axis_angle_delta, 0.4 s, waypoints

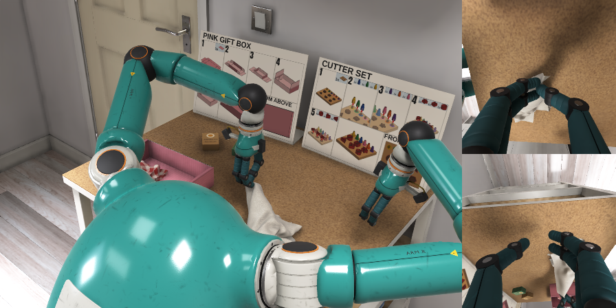R 484 -210 124, 1 25 -97, -100 5 1, 30, tips 0 -24 145, 12 23 147, -12 23 147. L 413 108 119, -1 0 -100, 100 -1 -1, 0, tips 0 4 142, 12 -6 145, -12 -6 145. Base. Camera -496 -550 897, 67 53 -53, 62 -78 0

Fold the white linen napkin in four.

right gripper: 3.0; thumb: 0.0 0.0 0.0; index: 0.0 0.0 0.0; middle: 0.0 0.0 0.0
left position: -0.1 2.3 -2.3; rotation: 0.78 0.62 -0.13 0.1; thumb: 0.0 -0.9 -0.5; index: 0.0 0.8 -0.3; middle: 0.0 0.9 -0.4
base: 0.0 0.0 0.0
